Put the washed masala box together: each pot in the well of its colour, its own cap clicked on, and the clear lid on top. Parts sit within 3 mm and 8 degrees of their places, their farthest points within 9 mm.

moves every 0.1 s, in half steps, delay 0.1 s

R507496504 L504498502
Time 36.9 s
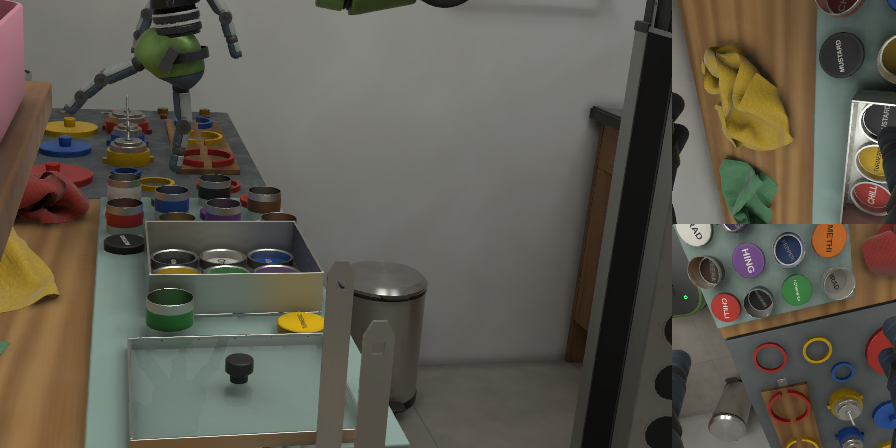C517 R448547616501600500400501494126t500425646i512574647m488574647e506458641 L438568552452588497588548505126t500575645i512426647m488426647e536509558

R507490504 L504492502
R508478502e502490501 L504478502e494476499
R508458502e500468500 L502460501e494458499
R508444502e500454500 L502444501e494444499
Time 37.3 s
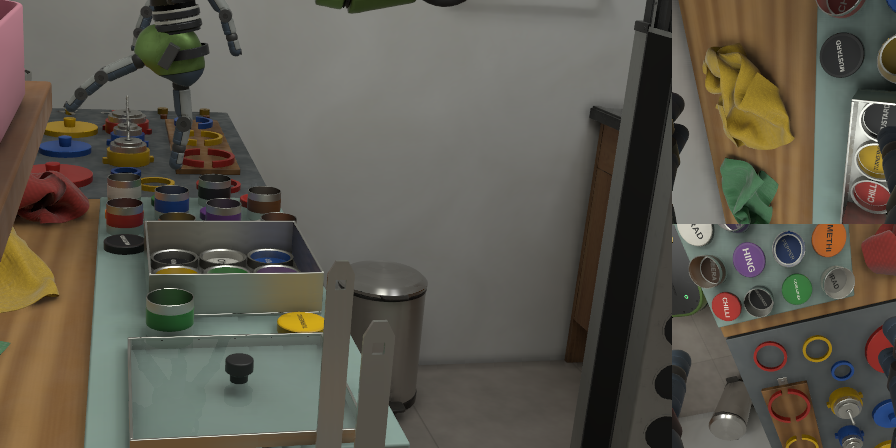C517 R447546616501600500400501494126t500425646i512574647m488574647e506457641 L438567552452588497588548505126t500575645i512426647m488426647e536508558

R510438503e501452503 L504440502e494440499
R513448505e504462502 L504446502e494438499
R517468507e505482503 L504462502e494450499
hold
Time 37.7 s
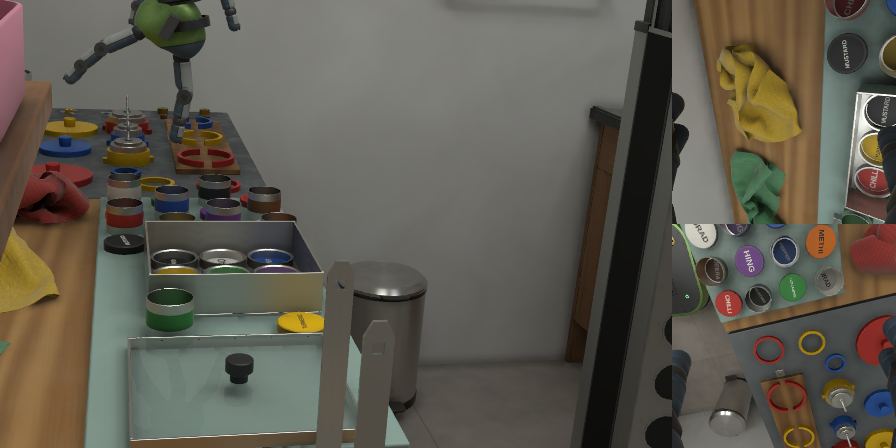C517 R448536616501600500400501494126t500425646i512574647m488574647e506446641 L438557552452588497588548505126t500575645i512426647m488426647e536498558

hold
hold
hold
hold
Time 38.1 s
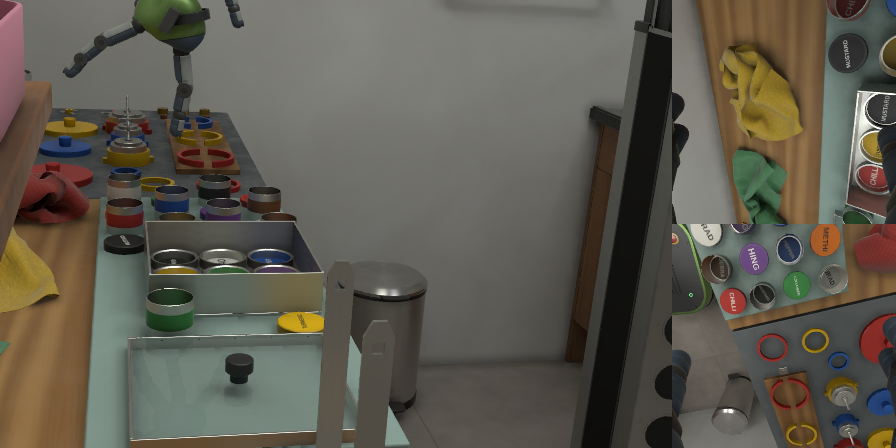C517 R448536616501600500400501494126t500425646i512574647m488574647e506446641 L438556552452588497588548505126t500575645i512426647m488426647e536497558

hold
R500496500498502504500t500505500i500495500m500495500 L515500490499498502500
R494496499498502508500t500512500i500488500m500488500 L526504473500494504500
R489498496497502510500t500511500i500489500m500489500 L548510454500490509500
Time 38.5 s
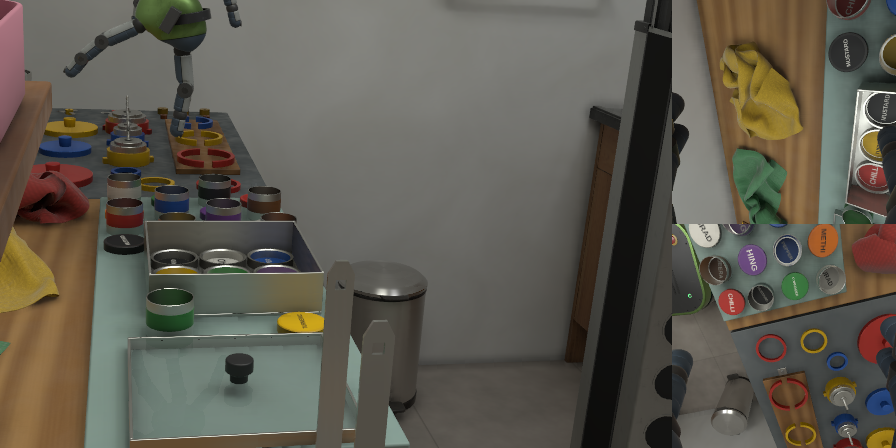C517 R447536615500600500400500494119t500431646i512567647m488567647e506446641 L439557551452587497587548506126t500575645i512426647m488426647e538498558

R485498494496504511500t500511499i500490499m500490499 L565512440498488512500
R481498489494506515500t500511499i500490499m500490499 L582512431498486512500
R484498491495506513500t500511500i500489500m500489500 L587508434498486512500
R493496496t500512500i500488500m500488500 L567504453500488509500
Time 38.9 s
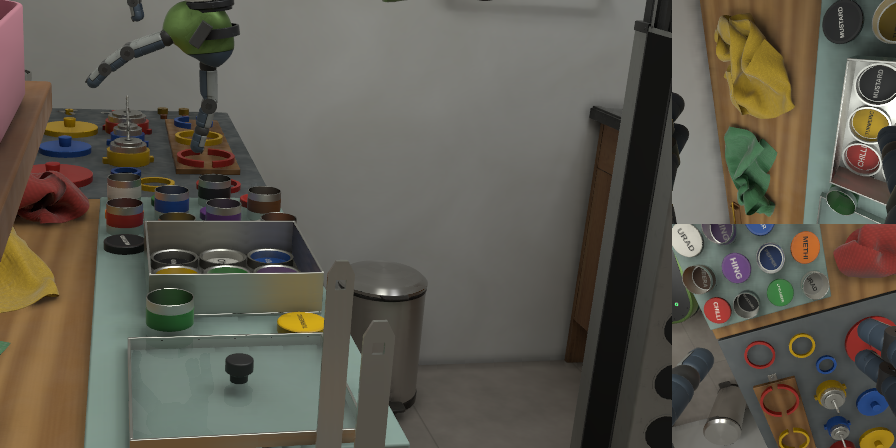C517 R443536614493600498400493497094t500444645i512555646m488555646e506446641 L448558541447585493584553511126t500575645i512426647m488426647e547506556

Rt500513500i500487500m500487500
Rt500512500i500488500m500488500
Rt500503500i500498500m500498500
Rt500512499i500491500m500491500
